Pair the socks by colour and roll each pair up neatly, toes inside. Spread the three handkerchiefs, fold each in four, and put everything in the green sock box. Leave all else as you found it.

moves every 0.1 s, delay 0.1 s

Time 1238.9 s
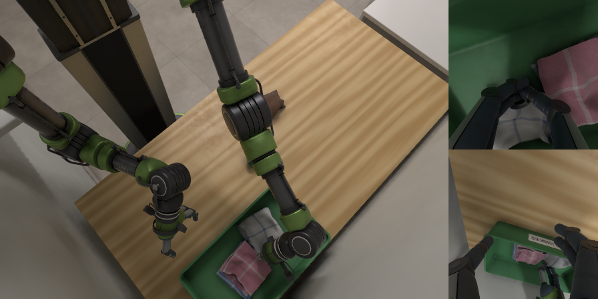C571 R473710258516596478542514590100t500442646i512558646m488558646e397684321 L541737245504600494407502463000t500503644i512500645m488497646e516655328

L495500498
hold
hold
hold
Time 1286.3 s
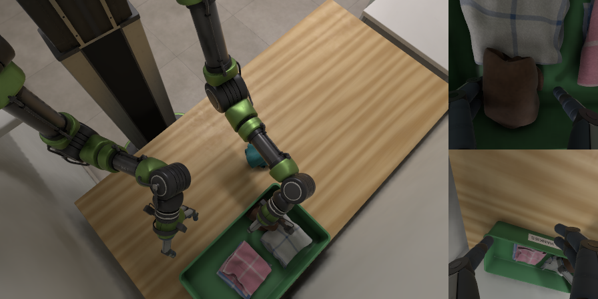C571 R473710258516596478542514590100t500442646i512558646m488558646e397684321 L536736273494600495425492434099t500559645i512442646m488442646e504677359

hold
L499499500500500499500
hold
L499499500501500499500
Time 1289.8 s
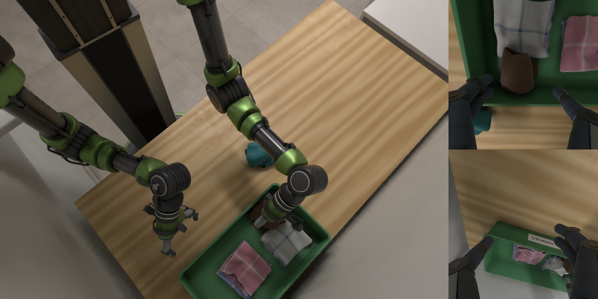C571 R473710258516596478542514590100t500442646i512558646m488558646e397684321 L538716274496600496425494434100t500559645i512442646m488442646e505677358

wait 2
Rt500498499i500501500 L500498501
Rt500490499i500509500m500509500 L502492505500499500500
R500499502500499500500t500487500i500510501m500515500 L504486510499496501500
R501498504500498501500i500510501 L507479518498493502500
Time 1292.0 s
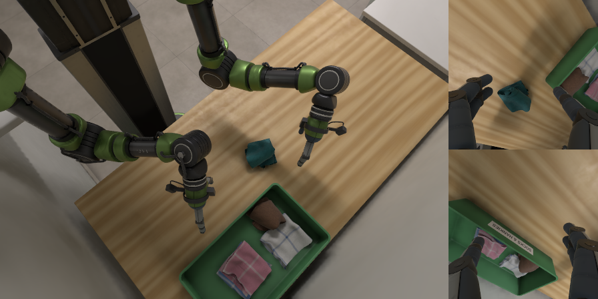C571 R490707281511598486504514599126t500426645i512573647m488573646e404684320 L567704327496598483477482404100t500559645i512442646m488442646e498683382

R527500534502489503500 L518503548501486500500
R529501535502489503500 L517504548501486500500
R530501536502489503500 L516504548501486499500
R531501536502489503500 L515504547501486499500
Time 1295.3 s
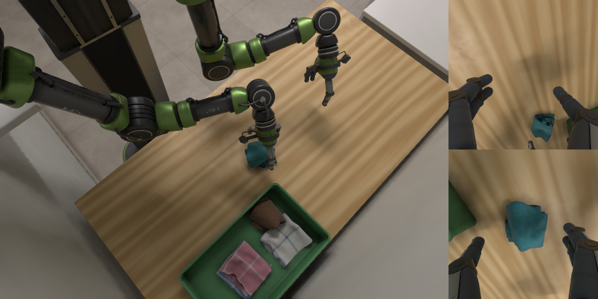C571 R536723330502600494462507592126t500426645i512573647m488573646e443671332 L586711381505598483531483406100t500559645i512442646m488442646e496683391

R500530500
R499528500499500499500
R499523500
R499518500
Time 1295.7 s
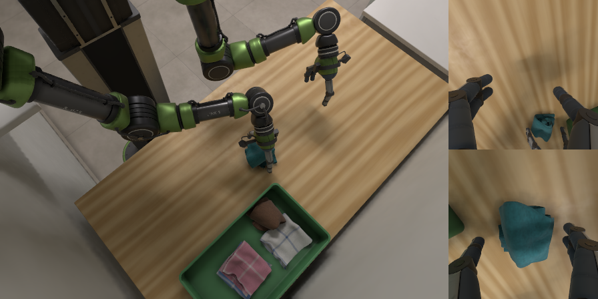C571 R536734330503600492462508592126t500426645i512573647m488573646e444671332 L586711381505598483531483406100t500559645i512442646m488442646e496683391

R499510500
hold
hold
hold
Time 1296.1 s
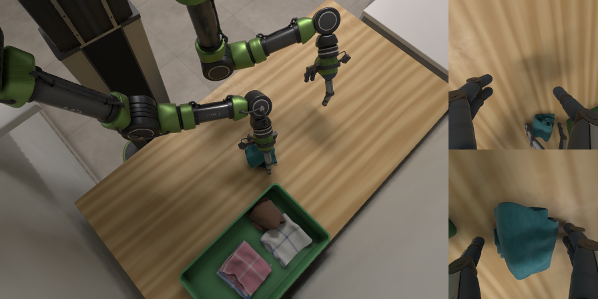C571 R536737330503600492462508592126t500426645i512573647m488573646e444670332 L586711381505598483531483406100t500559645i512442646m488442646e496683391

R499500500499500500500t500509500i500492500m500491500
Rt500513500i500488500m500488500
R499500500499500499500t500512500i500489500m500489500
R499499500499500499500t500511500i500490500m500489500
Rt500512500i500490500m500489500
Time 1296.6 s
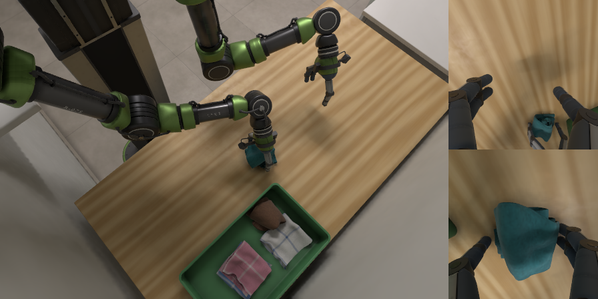C571 R536737330504600491462509592102t500440646i512559647m488559647e444670332 L586711381505598483531483406100t500559645i512442646m488442646e496683391

R499499500499500499500t500512500i500490500m500489500
R499500499t500511500i500490500m500489500
R499500499498500499500t500511500i500489500m500488500
Rt500512500i500489500m500488500
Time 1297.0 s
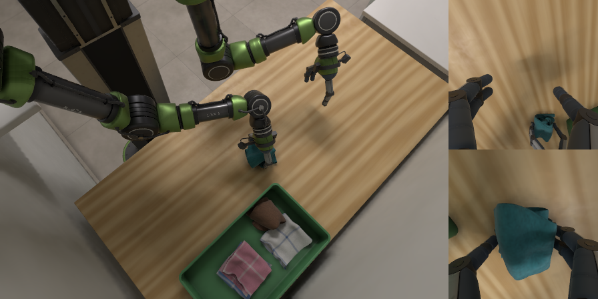C571 R536737330504599490462511592074t500455646i512547647m488545647e444671333 L586711381505598483531483406100t500559645i512442646m488442646e496683391

Rt500512500i500489500m500488500
Rt500512500i500488500m500488500
R499499500499500500500t500512500i500488500m500488500
Rt500512500i500488500m500488500
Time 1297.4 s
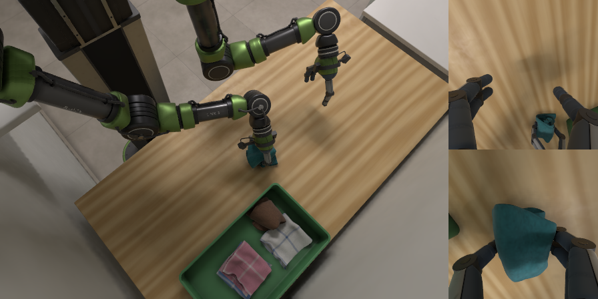C571 R536737330504599489462512592047t500469646i512533647m488532647e444670333 L586711381505598483531483406100t500559645i512442646m488442646e496683391

R499500500498500499500t500511500i500487500m500487500
Rt500506500i500492500m500494500
Rt500504499i500493499m500494499
R498499500499500499500t500505499
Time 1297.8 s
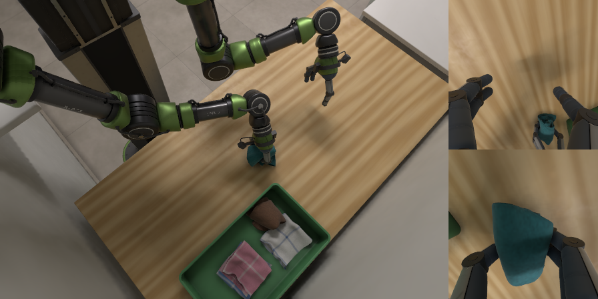C571 R536738330505599487462514592028t500477646i512523647m488523647e444670333 L586711381505598483531483406100t500559645i512442646m488442646e496683391

Rt500510497i500493498m500492498
Rt500515495i500490497m500489497
R499499500499500500500t500512496
Rt500507497i500494498m500493498
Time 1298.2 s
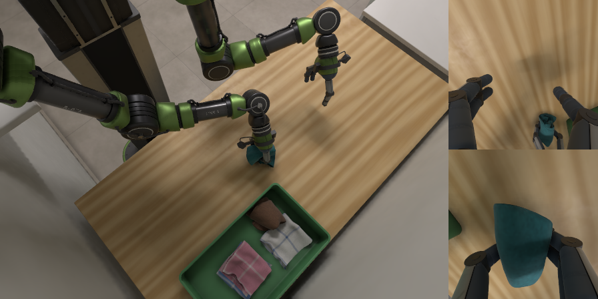C571 R536738330506599486462515591017t500484644i512519646m488518646e443671333 L586711381505598483531483406100t500559645i512442646m488442646e496683391

R499499500498500499500t500504499i500496499m500495499
Rt500502499i500497499m500497499
Rt500501500i500498500m500498500
R499499500499500499500t500501500i500499500
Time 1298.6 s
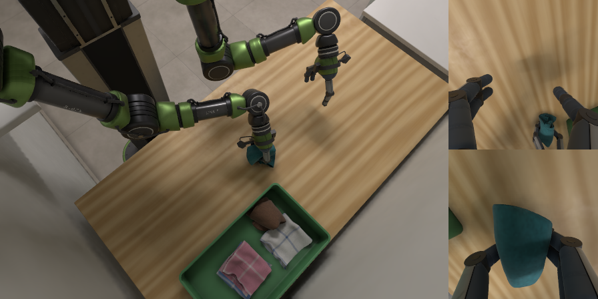C571 R536737330506599485462517591019t500482645i512519646m488519646e443671333 L586711381505598483531483406100t500559645i512442646m488442646e496683391

Ri500499500m500499500
R499500500498500500500t500501500i500499500
hold
Ri500499500
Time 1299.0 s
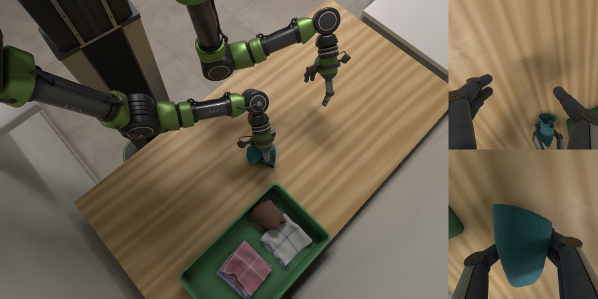C571 R536738329507598483462518591021t500481645i512520647m488519647e443671334 L586711381505598483531483406100t500559645i512442646m488442646e496683391

R499499500499500499500t500501500m500499500
Ri500499500
R498499500499500499500
R498499500499500499500
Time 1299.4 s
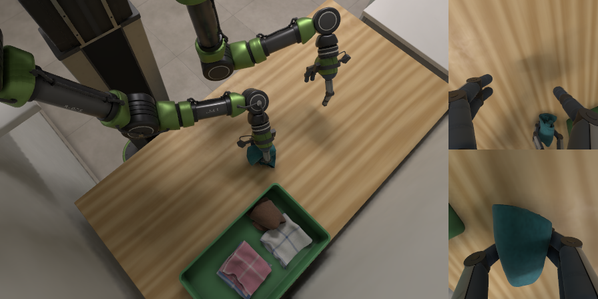C571 R536737329507598482463519591023t500480646i512520647m488520647e443671334 L586711381505598483531483406100t500559645i512442646m488442646e496683391

hold
R499500500499500499500
R499500500498500499500
hold
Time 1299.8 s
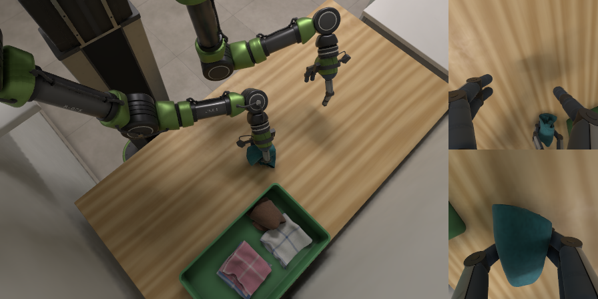C571 R536737329508598481463521591023t500480646i512520647m488520647e443671334 L586711381505598483531483406100t500559645i512442646m488442646e496683391

R499499500
R499499500499500500500
hold
hold
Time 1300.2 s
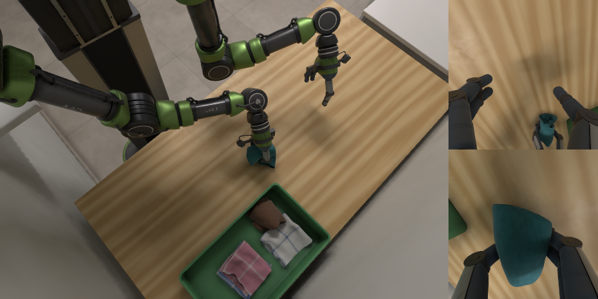C571 R536737329508598479463522590023t500480646i512520647m488520647e443671334 L586711381505598483531483406100t500559645i512442646m488442646e496683391

hold
R499495500
R498490500
R498484500500501499500
R498480499
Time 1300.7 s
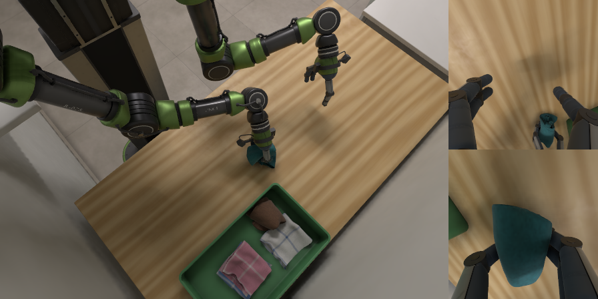C571 R536736329508597479463522590023t500480646i512520647m488520647e443671334 L586711381505598483531483406100t500559645i512442646m488442646e496683391

R498476499
R497474498
R497473497499500500500
R496474496
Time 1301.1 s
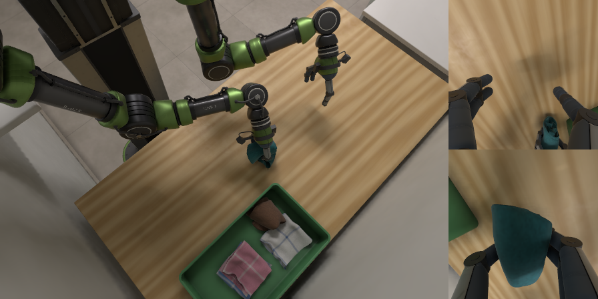C571 R536729329509597479464523590023t500480646i512521647m488520647e441672334 L586711381505598483531483406100t500559645i512442646m488442646e496683391

R496475495
R495476494500499500500
R494476492
R493476489500498500500
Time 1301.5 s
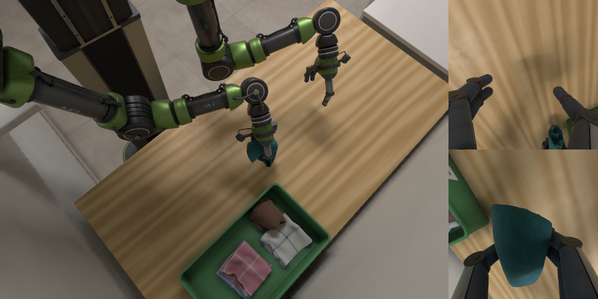C571 R535721327509597479463523590023t500480646i512521647m488520647e440673333 L586711381505598483531483406100t500559645i512442646m488442646e496683391

R492476487
R491478486
R490479485500499500500
R490481485
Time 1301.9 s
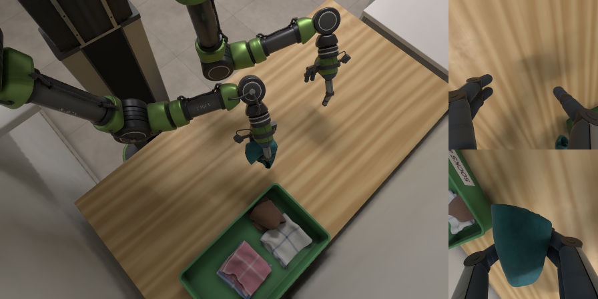C571 R533712323509597479462523590023t500480646i512521647m488520647e437674331 L586711381505598483531483406100t500559645i512442646m488442646e496683391

R491484487
R493488490
R495493494499499500500
hold
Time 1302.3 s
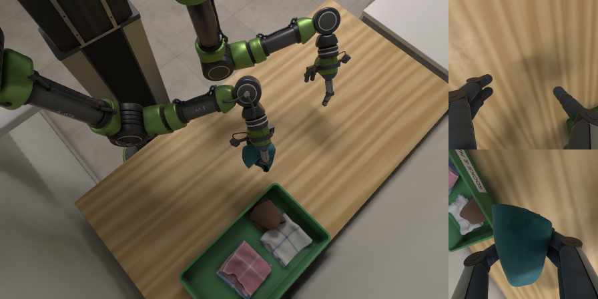C571 R530707318509597479461523589023t500480646i512521647m488520647e435675329 L586711381505598483531483406100t500559645i512442646m488442646e496683391

hold
hold
R499499500
R499499499
R497498495
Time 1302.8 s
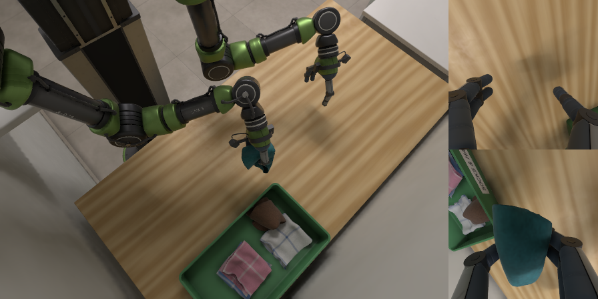C571 R530707318509597479460523589023t500480646i512521647m488520647e435676329 L586711381505598483531483406100t500559645i512442646m488442646e496683391

R494497489
R489497481501499500500
R486496474
R484496468500498500500
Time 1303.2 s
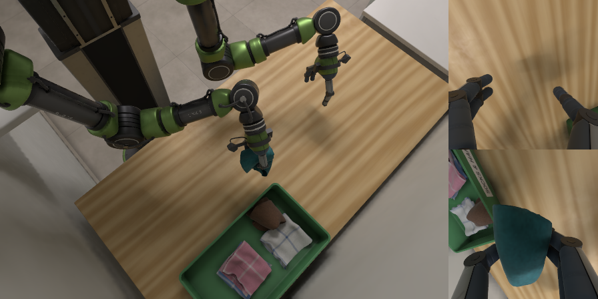C571 R527706313509597479460523589023t500480646i512521647m488520647e432677327 L586711381505598483531483406100t500559645i512442646m488442646e496683391

R484496465
R484496464500498500500
R484496464500498500500 L499499500
R485497464
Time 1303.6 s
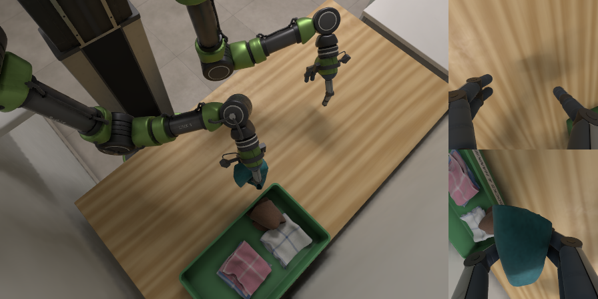C571 R523705302510597480458522588023t500480646i512521647m488520647e428679324 L586711381505598483531483406100t500559645i512442646m488442646e496683391

R485498463500498500500
R485498463
R485498463500498500500
R485499463
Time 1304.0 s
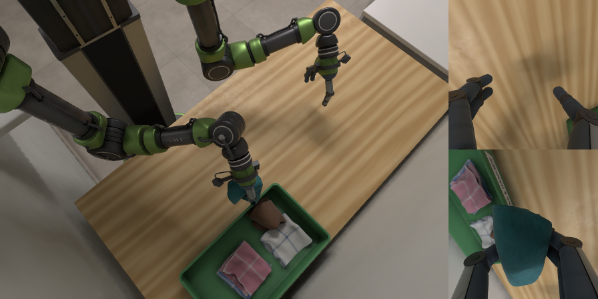C571 R518704289510598480456522587023t500480646i512521647m488520647e423680321 L586711381505598483531483406100t500559645i512442646m488442646e496683391

R486499463499498500500
R487500462
R488500462
R488501462500499499500
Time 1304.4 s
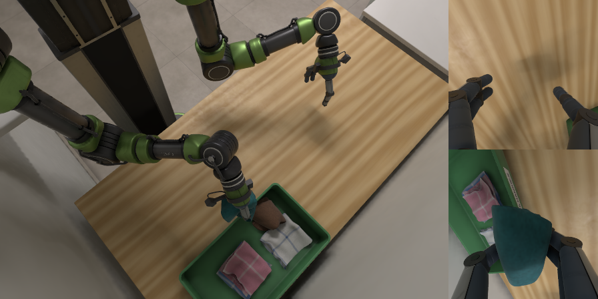C571 R513704275510597480454522586023t500480646i512521647m488520647e419681317 L586711381505598483531483406100t500559645i512442646m488442646e496683391

R488501462500498499500
R489501461
R489501461499498500500
R490501461
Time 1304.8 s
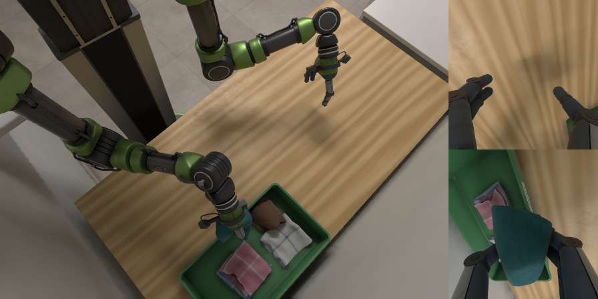C571 R510705262511597481453522585023t500480646i512521647m488520647e417681314 L586711381505598483531483406100t500559645i512442646m488442646e496683391

R490501461500498500500
R491501461
R491502461
R491503462499499500500
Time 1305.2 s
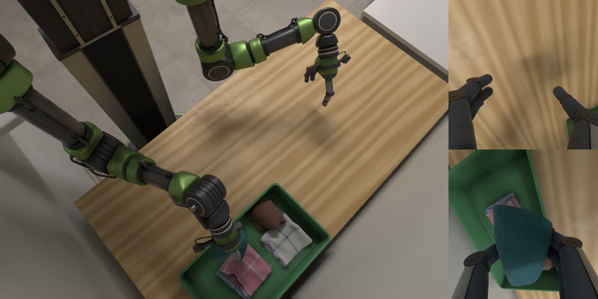C571 R507705250511598481451522584023t500480646i512521647m488520647e418681312 L586711381505598483531483406100t500559645i512442646m488442646e496683391

R491503462499498500500
R492503462
R492504461500498500500
R492505459500498499500
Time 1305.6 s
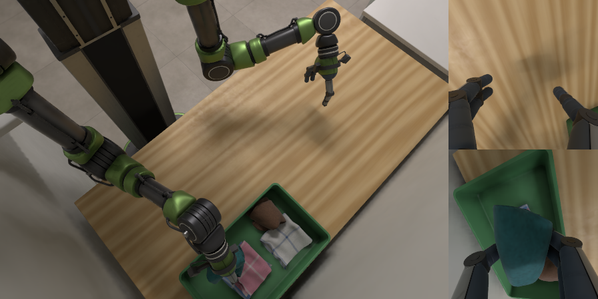C571 R505707237511597481450522584023t500480646i512521647m488520647e419680308 L586711381505598483531483406100t500559645i512442646m488442646e496683391

R492507458500497499500
R494509459499497499500
R495512463499497500500
R497515469
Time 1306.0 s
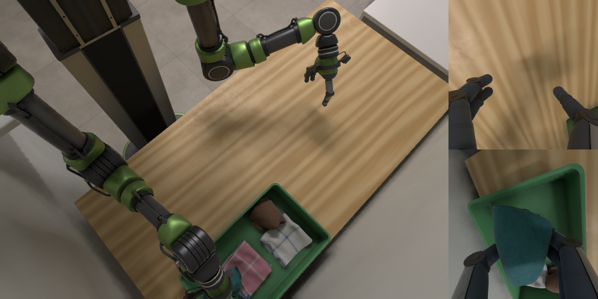C571 R502710221513597481447522582023t500480646i512521647m488520647e421678300 L586711381505598483531483406100t500559645i512442646m488442646e496683391

R498517476500498500500
R499518484
R499517491
R499512496
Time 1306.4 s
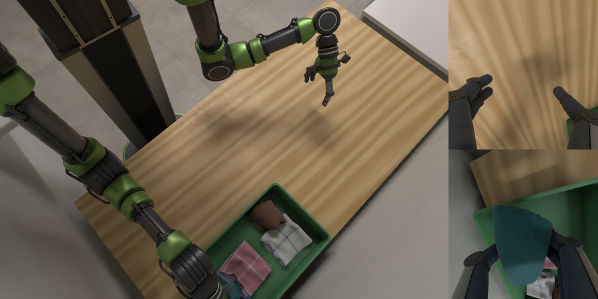C571 R502717214513598482445522581023t500480646i512521647m488520647e423677297 L586711381505598483531483406100t500559645i512442646m488442646e496683391

hold
hold
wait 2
R500501501
R502504501
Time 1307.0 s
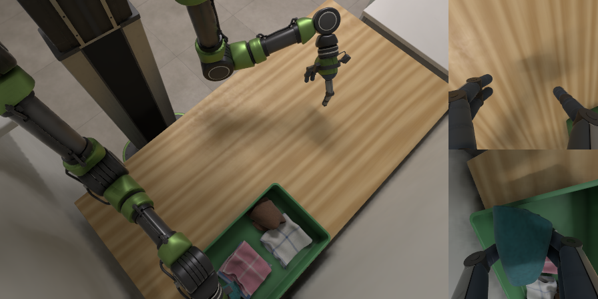C571 R502718214513597482445522581023t500480646i512521647m488520647e423677297 L586711381505598483531483406100t500559645i512442646m488442646e496683391

R503507501
R504509501
R504511501
R504513502
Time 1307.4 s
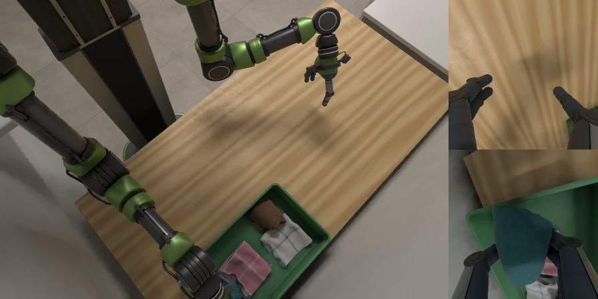C571 R504721214513597482445522581023t500480646i512521647m488520647e423677297 L586711381505598483531483406100t500559645i512442646m488442646e496683391

R502514502
R500514502
R499515502
R498515502
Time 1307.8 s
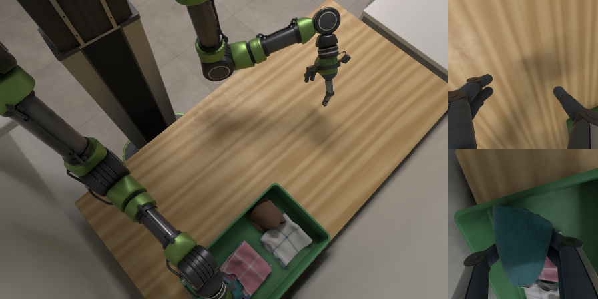C571 R505726215513597482445522581023t500480646i512521647m488520647e424677297 L586711381505598483531483406100t500559645i512442646m488442646e496683391

R498515502
R497514502500500500500
R496513503
R495511504501500500500
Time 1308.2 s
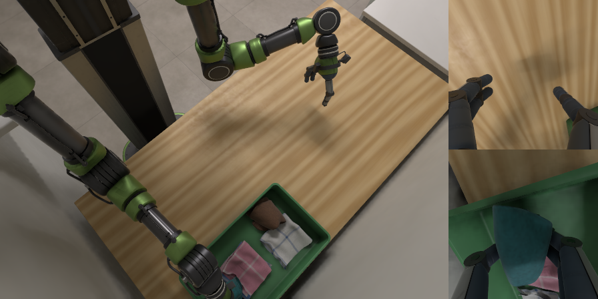C571 R504731215512598482445522581023t500480646i512521647m488520647e423677297 L586711381505598483531483406100t500559645i512442646m488442646e496683391

R494509504
R494507504501500501500
hold
hold
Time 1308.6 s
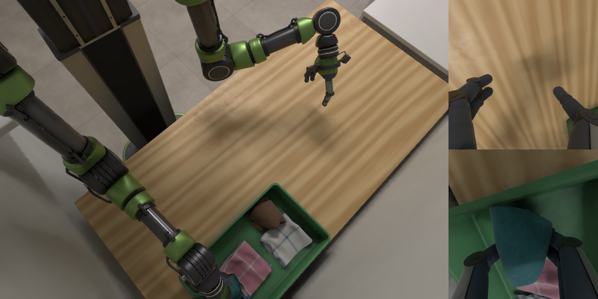C571 R503734216512598483445521581023t500480646i512521647m488520647e422677298 L586711381505598483531483406100t500559645i512442646m488442646e496683391

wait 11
Rt500497500i500503500m500503500
R499499500501500500500t500481502i500518502m500518502
Rt500466501i500532501m500532501
R499499500501500501500t500466499i500532499m500532499
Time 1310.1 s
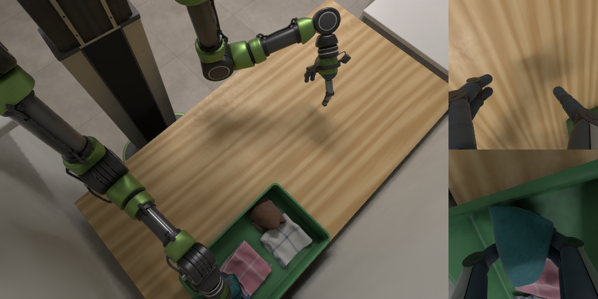C571 R503734217511598483445521581034t500475647i512526648m488525648e422677298 L586711381505598483531483406100t500559645i512442646m488442646e496683391

R499500500501500501500m500522497
R499499500501500501500
Rt500497499m500505499
R499499499501500501500
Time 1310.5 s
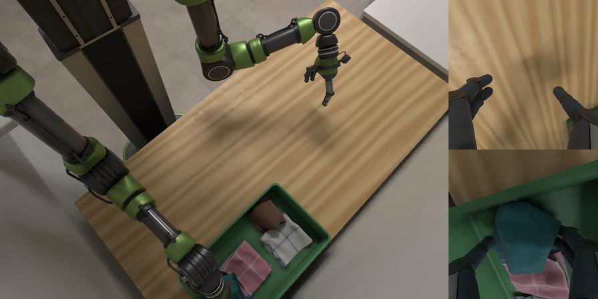C571 R503735217510598485445519581098t500441646i512557647m488557647e423677297 L586711381505598483531483406100t500559645i512442646m488442646e496683391

R499499499502500501500
hold
hold
R499499500501500500500
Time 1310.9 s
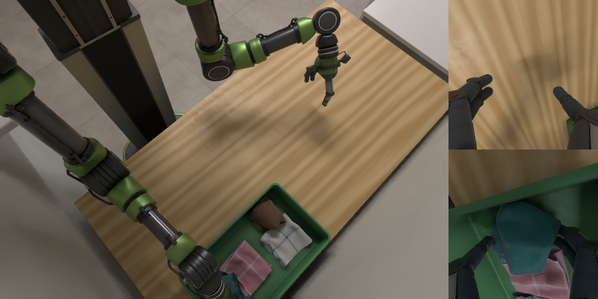C571 R503734216509599486445517582100t500441645i512557647m488558647e424677297 L586711381505598483531483406100t500559645i512442646m488442646e496683391

R499499500501500501500
hold
R500500500501500501500
R500500500502500500500
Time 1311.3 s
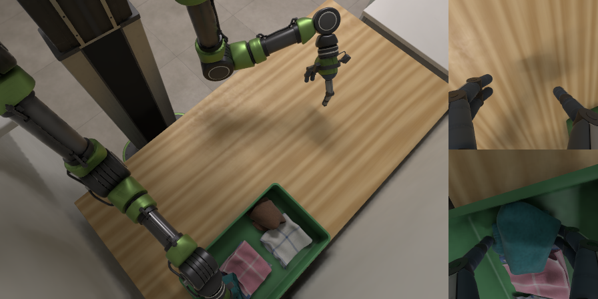C571 R503734216508599487445515582100t500441645i512557647m488558647e424676296 L586711381505598483531483406100t500559645i512442646m488442646e496683391

R499499500502500500500
R499499499
R499499499501500501500
R499499499501500501500
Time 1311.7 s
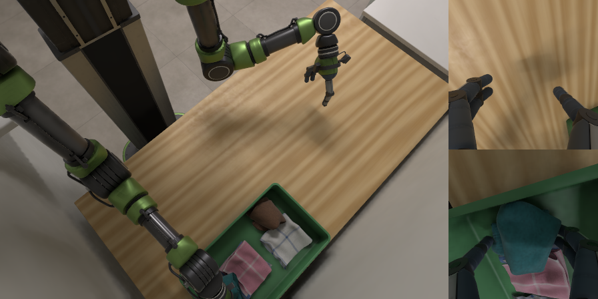C571 R503734216508599489444514582100t500441645i512557647m488558647e425676295 L586711381505598483531483406100t500559645i512442646m488442646e496683391

R499499500501500501500
R499499500501500501500
R499499500501500501500
R499499500501500501500
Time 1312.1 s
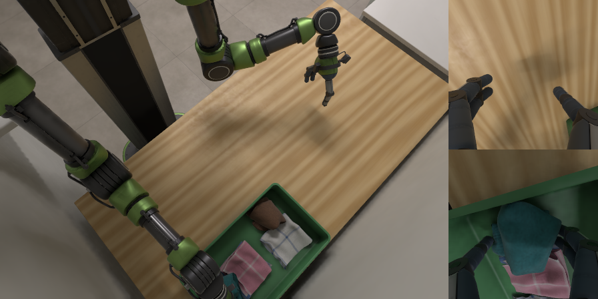C571 R503734216507599490444512582100t500441645i512557647m488558647e426675294 L586711381505598483531483406100t500559645i512442646m488442646e496683391

hold
R499500500502500501500
hold
R499499499
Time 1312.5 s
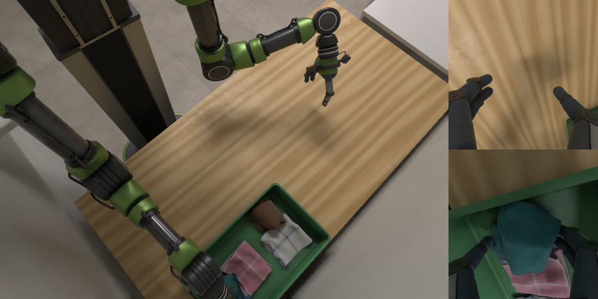C571 R503734216506599491444510582100t500441645i512557647m488558647e426675294 L586711381505598483531483406100t500559645i512442646m488442646e496683391

hold
hold
hold
R498497500501500501500t500496500i500505500m500504500
R497495500502500501500t500490500i500511500m500510500
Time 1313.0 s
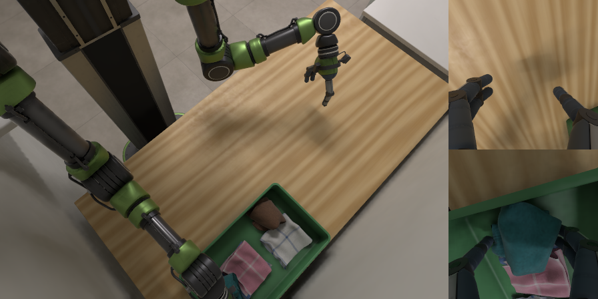C571 R503734216505600493444509582100t500441645i512557647m488558647e427674293 L586711381505598483531483406100t500559645i512442646m488442646e496683391

hold
hold
R499499500
R499498500
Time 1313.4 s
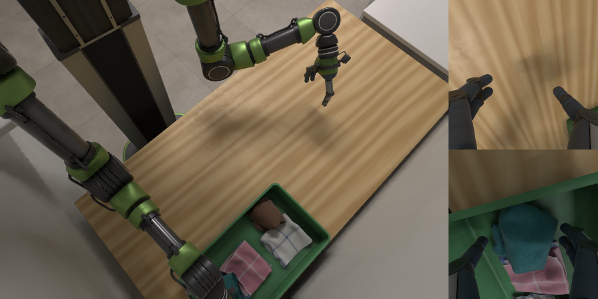C571 R502733216504600494444507583120t500431645i512568647m488568647e427674293 L586711381505598483531483406100t500559645i512442646m488442646e496683391

R499495500
R498491500
R498487500
R498485500
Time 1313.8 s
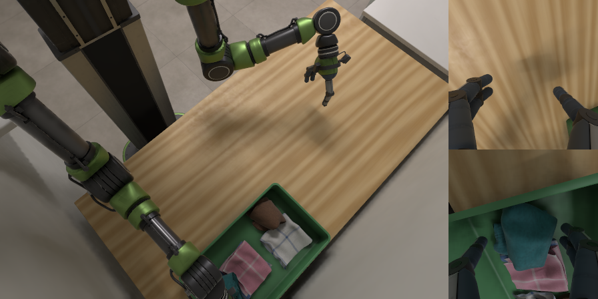C571 R502731215504600494444507583120t500431645i512568647m488568647e427674293 L586711381505598483531483406100t500559645i512442646m488442646e496683391

R498483500
R498483500
R498483501
R499484501
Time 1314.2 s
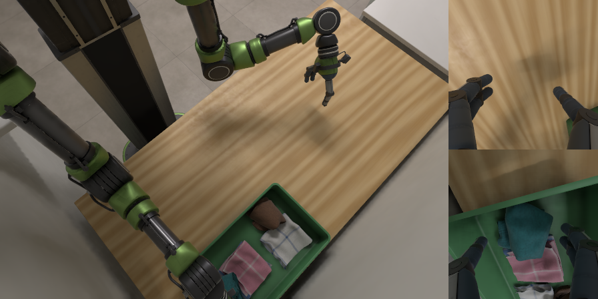C571 R502726215504600494444507583120t500431645i512568647m488568647e427674293 L586711381505598483531483406100t500559645i512442646m488442646e496683391

R499483501499501500500
R499484501
R498483501
R498484501
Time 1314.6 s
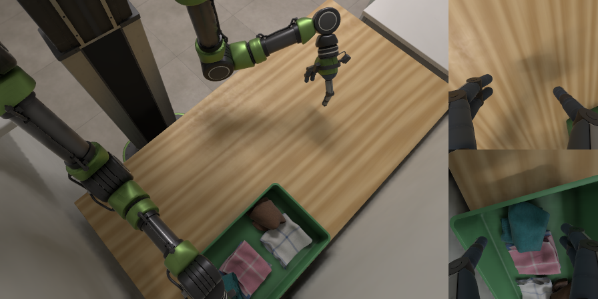C571 R502720216504600493445508583120t500431645i512568647m488568647e427674293 L586711381505598483531483406100t500559645i512442646m488442646e496683391

R499484501500501499500
R499486501
R499488501
R499490501
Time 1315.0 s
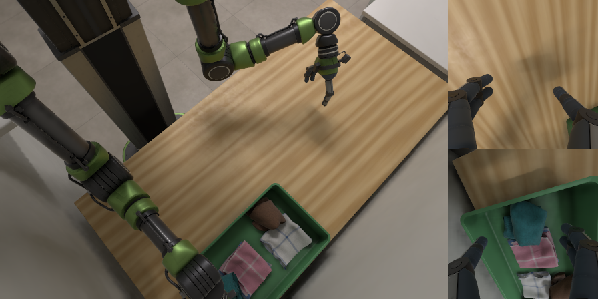C571 R502716216505600493445508583120t500431645i512568647m488568647e427674293 L586711381505598483531483406100t500559645i512442646m488442646e496683391

hold
hold
hold
hold
R498493505498501500500t500494500i500506500m500506500
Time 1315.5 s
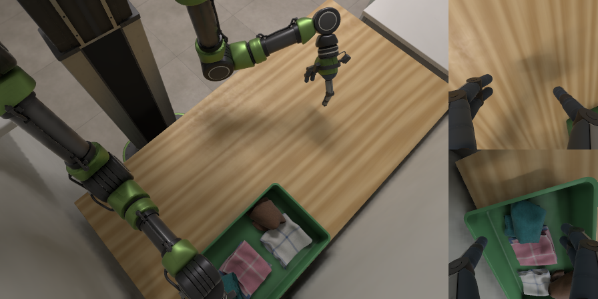C571 R502714216505600493446508583120t500431645i512568647m488568647e427674293 L586711381505598483531483406100t500559645i512442646m488442646e496683391

R496487510497501499500
R495480518496502498500i500504500
R494478524496503497500
R494481531497504498500
